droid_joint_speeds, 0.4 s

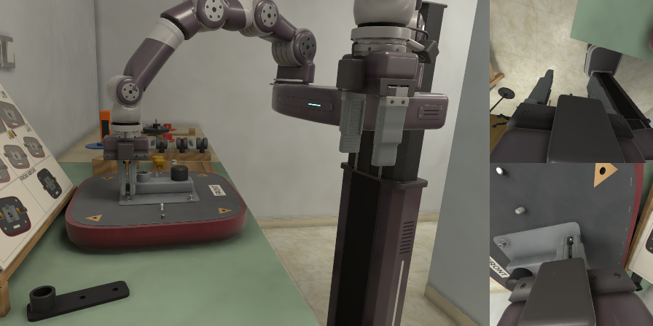R joints -14 66 14 61 0 39 -68, 552 -70 891, 0 0 -100, 99 -15 0, 10. L joints 43 10 28 111 0 31 -51, 298 408 1068, 0 -1 -100, -14 -99 1, 68. Torso joints 822. Base. Camera 641 777 1156, -40 -89 -23, -91 40 4

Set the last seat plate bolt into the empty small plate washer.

[0.00, 0.04, 0.00, -0.03, 0.00, -0.01, 0.00, 0.91, 0.00, 0.00, 0.00, 0.00, 0.00, 0.00, 0.00, 0.28, 0.000, 0.000, 0.000, 0.000]
